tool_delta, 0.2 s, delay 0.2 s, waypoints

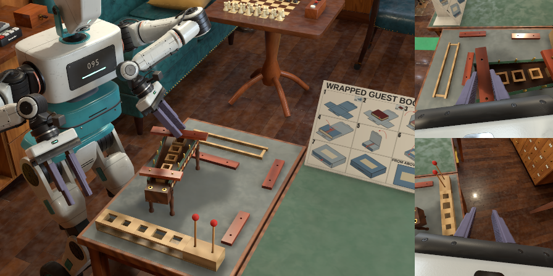R -343 944 1114, 43 79 -44, -71 0 -70, 42. L -105 1027 1542, 61 78 -15, -23 0 -97, 33. Base. Camera 1196, -1 57 82, 100 1 0

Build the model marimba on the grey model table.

R500501500501500500500 L495500506500500501492 B500500500
